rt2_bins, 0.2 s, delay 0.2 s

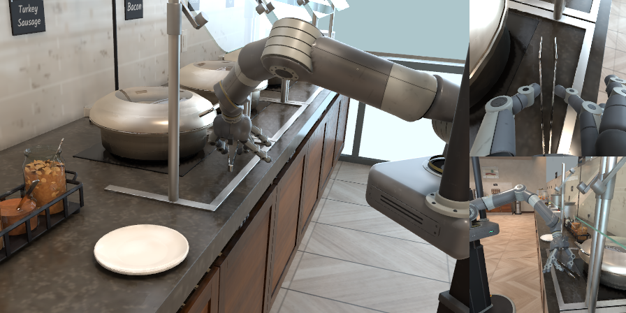R 735 195 47, 53 -30 -79, -49 -87 0, 25, tips 0 -26 176, 30 110 168, 0 22 178, -30 115 166. Camera -601 861 574, 84 -42 -35, -44 -90 5

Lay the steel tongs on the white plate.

0 117 132 130 128 128 142 236 128 128 128 128 129 127 128 128 128 128 129 127
